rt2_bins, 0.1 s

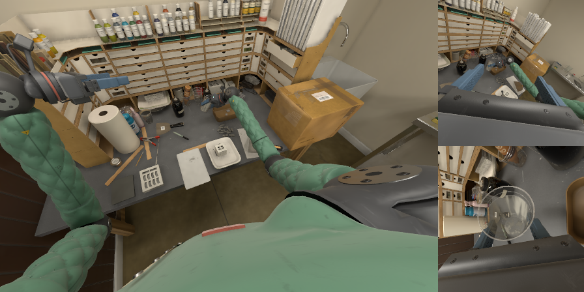R 940 -246 153, 48 67 -57, 17 -71 -68, 64. L 622 109 576, 49 -83 -26, -81 -54 22, 110. Camera 133 -27 799, 56 -22 -80, -36 -93 0

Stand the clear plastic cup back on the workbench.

0 125 138 125 105 112 143 110 128 128 128 128 128 128 0
